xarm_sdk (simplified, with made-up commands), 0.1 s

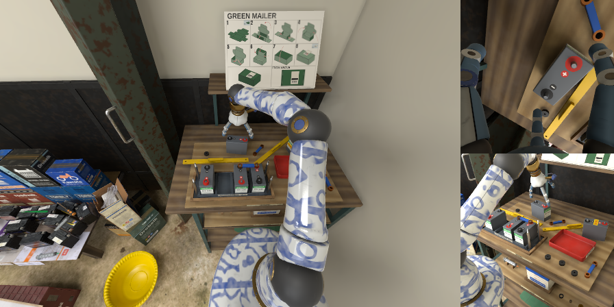R 693 80 997, 34 -7 -94, -92 17 -35, 142, tips 0 -82 147, 71 41 147, -71 41 147. Base. Camera 19 148 1548, 67 -2 -74, -4 -100 0
arm.set_servo_cartesian([693.3, 80.0, 997.2, -159.6, -0.6, -100.5])
arm.set_gripper_position(850)
arm.move_thumb(0.0, -81.9, 146.5)
arm.move_index(71.2, 40.7, 146.6)
arm.move_middle(-71.0, 41.3, 146.7)
base.move(0.0, 0.0, 0.0)

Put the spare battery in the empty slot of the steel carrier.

arm.set_servo_cartesian([694.1, 79.9, 993.5, -159.4, -0.2, -100.8])
arm.move_index(71.2, 41.2, 146.1)
arm.move_middle(-70.7, 41.5, 146.4)
base.move(-0.1, 0.0, 0.0)
